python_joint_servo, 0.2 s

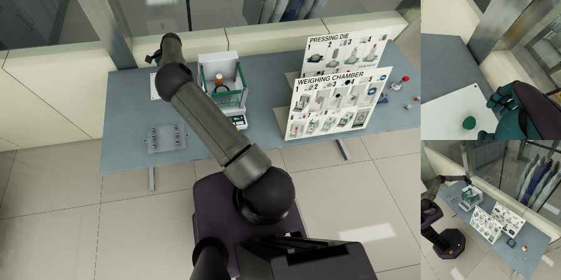R joints -32 79 -41 44 72 38 -46, 768 260 120, -1 -1 -100, 87 50 -1, 40, tips 15 19 124, 21 74 125, 4 74 125, -13 75 121, -27 77 109. Torso joints 783. Base. Camera 4 146 846, 42 -7 -91, -16 -99 0
arm.servo_j([-0.551, 1.384, -0.720, 0.772, 1.259, 0.655, -0.802])
arm.gripper.move(0.040)
arm.move_thumb(0.015, 0.019, 0.124)
arm.move_index(0.021, 0.074, 0.125)
arm.move_middle(0.004, 0.074, 0.125)
arm.move_ring(-0.013, 0.075, 0.121)
arm.move_little(-0.027, 0.077, 0.109)
torso.move(0.783)
base.move(0.000, 0.000, 0.000)

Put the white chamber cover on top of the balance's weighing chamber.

arm.servo_j([-0.526, 1.496, -0.711, 0.681, 1.296, 0.606, -0.805])
